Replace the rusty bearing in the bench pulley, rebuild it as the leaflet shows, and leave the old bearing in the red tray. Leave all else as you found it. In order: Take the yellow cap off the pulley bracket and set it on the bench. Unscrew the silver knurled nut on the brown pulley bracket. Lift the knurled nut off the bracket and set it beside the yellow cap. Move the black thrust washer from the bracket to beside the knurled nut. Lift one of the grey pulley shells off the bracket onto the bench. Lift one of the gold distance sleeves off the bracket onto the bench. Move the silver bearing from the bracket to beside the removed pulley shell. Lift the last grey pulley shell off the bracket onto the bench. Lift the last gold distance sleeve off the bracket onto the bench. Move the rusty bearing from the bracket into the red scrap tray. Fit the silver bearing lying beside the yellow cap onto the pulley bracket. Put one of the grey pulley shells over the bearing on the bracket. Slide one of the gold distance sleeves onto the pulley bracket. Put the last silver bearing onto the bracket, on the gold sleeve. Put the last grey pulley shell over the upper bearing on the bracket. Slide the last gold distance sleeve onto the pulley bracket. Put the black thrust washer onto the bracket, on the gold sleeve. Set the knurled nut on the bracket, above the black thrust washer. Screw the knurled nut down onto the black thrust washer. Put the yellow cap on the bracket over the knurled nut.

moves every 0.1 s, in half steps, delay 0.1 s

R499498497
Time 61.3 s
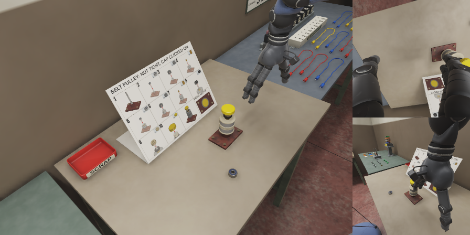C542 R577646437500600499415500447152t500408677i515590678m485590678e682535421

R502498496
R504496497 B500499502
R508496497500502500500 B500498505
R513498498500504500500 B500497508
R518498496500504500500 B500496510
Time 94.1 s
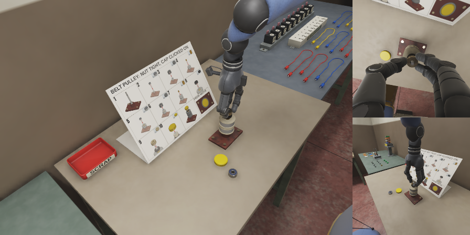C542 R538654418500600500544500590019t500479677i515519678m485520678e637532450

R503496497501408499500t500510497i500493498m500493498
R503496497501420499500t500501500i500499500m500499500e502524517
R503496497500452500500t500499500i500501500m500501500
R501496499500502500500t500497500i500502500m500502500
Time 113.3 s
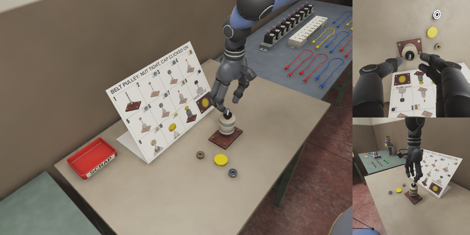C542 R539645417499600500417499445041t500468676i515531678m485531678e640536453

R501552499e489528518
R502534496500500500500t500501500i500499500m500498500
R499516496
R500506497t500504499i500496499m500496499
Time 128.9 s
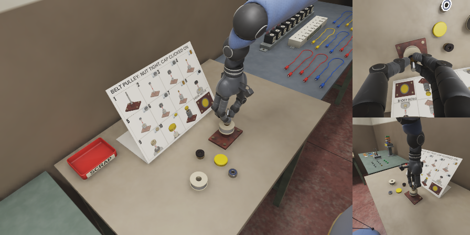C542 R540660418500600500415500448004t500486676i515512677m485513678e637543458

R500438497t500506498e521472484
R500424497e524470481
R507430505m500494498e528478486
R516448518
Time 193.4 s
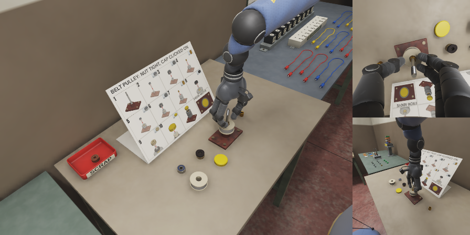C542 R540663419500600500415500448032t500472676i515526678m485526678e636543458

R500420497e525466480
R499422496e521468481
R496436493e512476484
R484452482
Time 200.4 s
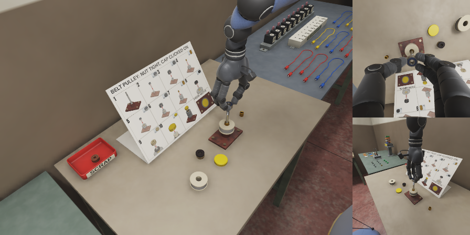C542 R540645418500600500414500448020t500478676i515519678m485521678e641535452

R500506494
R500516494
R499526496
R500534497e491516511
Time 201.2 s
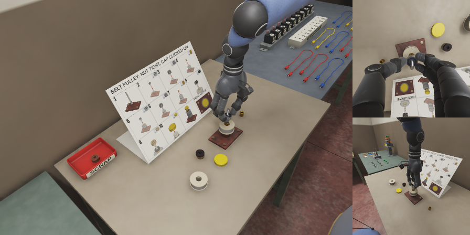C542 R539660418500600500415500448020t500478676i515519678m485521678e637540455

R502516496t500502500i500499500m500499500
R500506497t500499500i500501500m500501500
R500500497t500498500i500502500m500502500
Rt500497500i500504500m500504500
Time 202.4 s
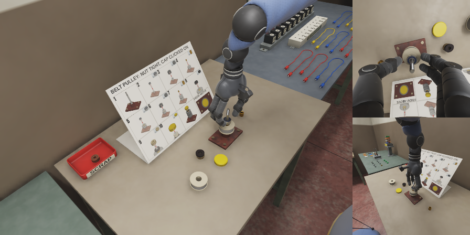C542 R539660418500600500414500448050t500463677i515535678m485535678e636542456

R500420494t500494500e522464477
R496430490
R490452477
R473468449
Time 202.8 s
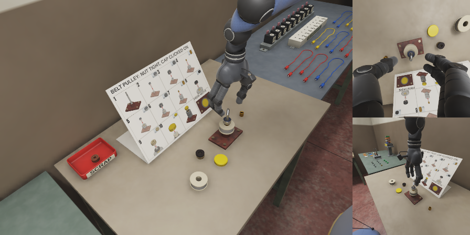C542 R539645417500600500415500448067t500454677i515544678m485544678e640535452

R457480423e438470476
R447490402e419470470
R446500395e412478471
R447510397e409488474
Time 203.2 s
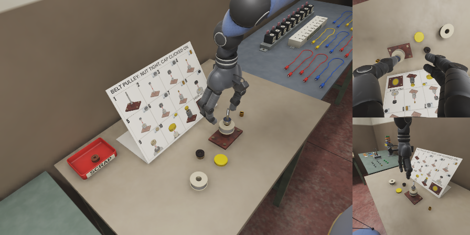C542 R529642401500600500414500448067t500454677i515544678m485544678e628528447

R450520400e405494475
R450532403e402502475
R449542405e399512475
R453558413e396524478
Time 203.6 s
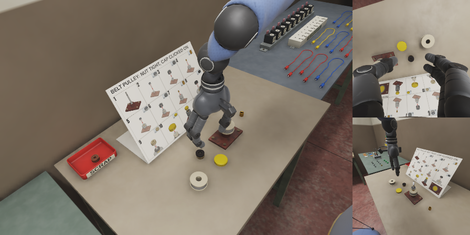C542 R518648381501600501414501448067t500454677i515544678m485544678e606525440

R460570423e402534484
R472580445e417542494
R483574467e440544503
R494556484
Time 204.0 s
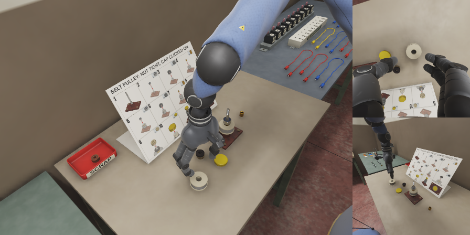C542 R510663367501600501415501448067t500454677i515544678m485544678e585530435

R499532493
R500514497
R501506499
R500502497
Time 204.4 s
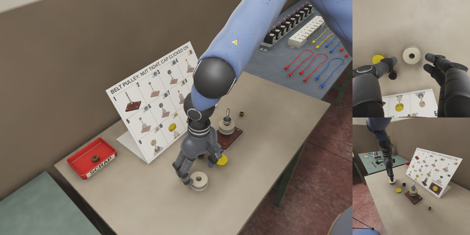C542 R510669366500600500414500448067t500454677i515544678m485544678e579535435

hold
R500498497
hold
R500502497
R500518497
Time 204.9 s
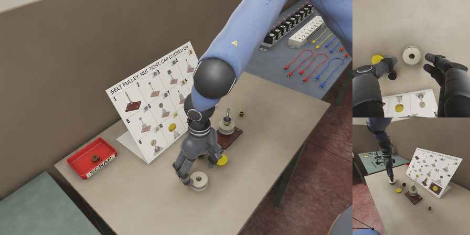C542 R510670366500600500414500448067t500454677i515544678m485544678e579535436

R500536497
R500548497e477530507
R500550497e477530507
R501536499e483524508
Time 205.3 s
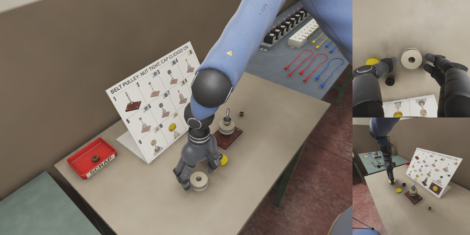C542 R510678366500600500414500448067t500454677i515544678m485544678e575539437

R500520497t500505500i500496500m500495500
R502508496t500504500i500497500m500497500
R500502497t500501500i500499500m500499500
Rt500503500i500498500m500498500
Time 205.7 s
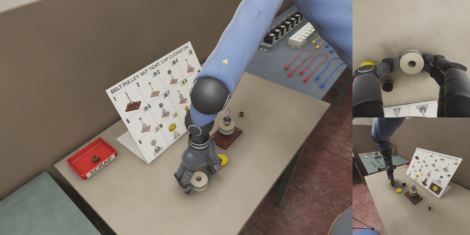C542 R510682366500600500415500448061t500458677i515541678m485541678e572543437

Rt500507499i500495499m500494499
R500498497t500505500i500495500m500495500
Rt500505500i500495500m500495500
Rt500499500i500496500m500496500
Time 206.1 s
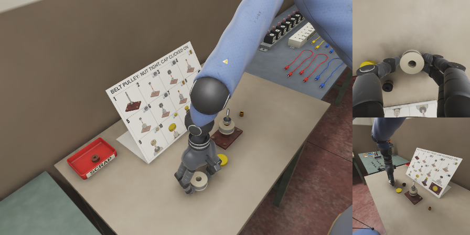C542 R510682366500600500414500448053t500462676i515538678m485537678e572543437

Rt500499500i500495500m500499500
Rt500505499i500497500m500497500
Rt500512498i500495499m500494499
Rt500516496i500492498m500490498
hold
Rt500515496i500489497m500488497
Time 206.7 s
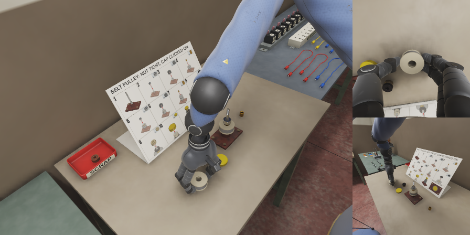C542 R510682366500600500414500448049t500464676i515535678m485536678e572543437

Ri500489498
hold
hold
R501478499
R501456499
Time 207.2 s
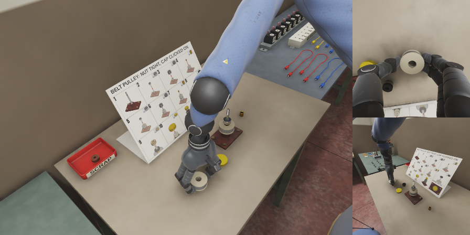C542 R510682366500600500414500448048t500465676i515535678m485536678e572543437

R506426503e544460498
R511404512e564448499
R517396528e580448505
R525400542e590456513
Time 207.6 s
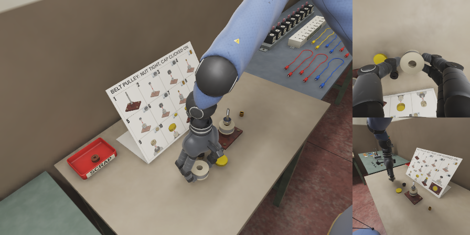C542 R511666368500600500415500448048t500465676i515535678m485536678e581535437

R530412557e597468520
R536422567e601476522
R542436576e601486525
R547446582e601494528
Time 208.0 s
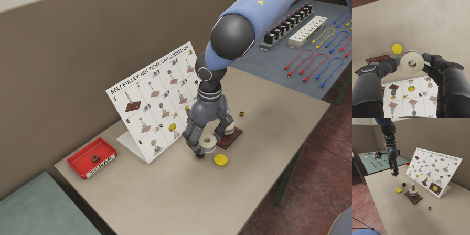C542 R518649381499600499415499448048t500465676i515535678m485536678e602527440

R549458587e598504528
R551468592e596512529
R552480593e592518527
R552490593e585522526
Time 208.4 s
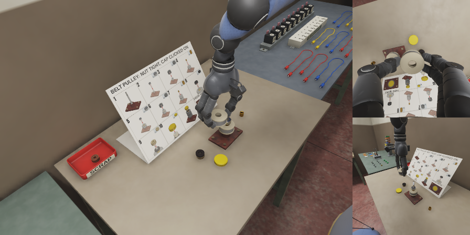C542 R529641400499600499415499448048t500465676i515535678m485536678e624527445

R547502584e571528525
R538512568e553528522
R525516542
R512514519
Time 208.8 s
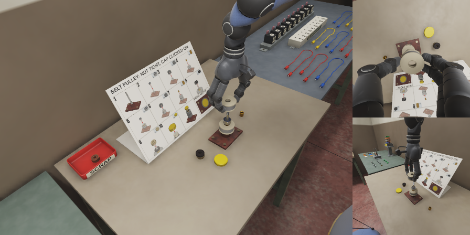C542 R539643417500600499415499448048t500465676i515535678m485535678e640532450

R503510503
R500504497
R500500497
hold
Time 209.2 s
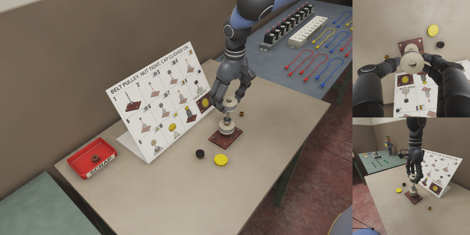C542 R539645418500600500415500448048t500465676i515535678m485536678e641534452

hold
hold
R500506497
R500514497
R500524497
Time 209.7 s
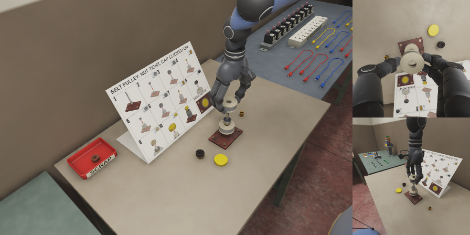C542 R539646418500600500415500448048t500465676i515535678m485536678e641534452

R500532497
R502546496e489524515
R500554497e487526515
R500548497e488526516
